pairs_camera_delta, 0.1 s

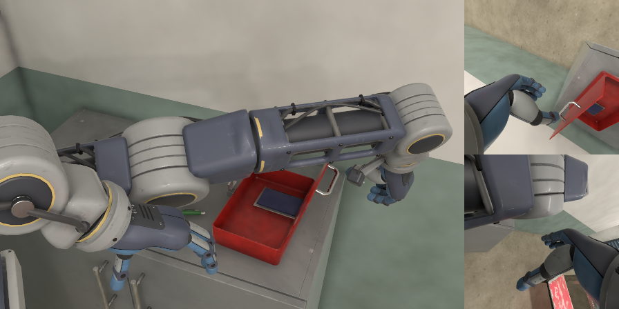R -80 127 524, 0 78 63, 92 -25 32, 81, tips 13 -10 103, 18 89 104, 3 90 105, -11 90 102. L 223 50 788, -42 8 90, -71 -65 -27, 45, tips 13 -11 105, 17 -68 105, 3 -68 106, -11 -68 102. Camera 774, 0 -78 -63

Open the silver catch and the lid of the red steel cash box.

done
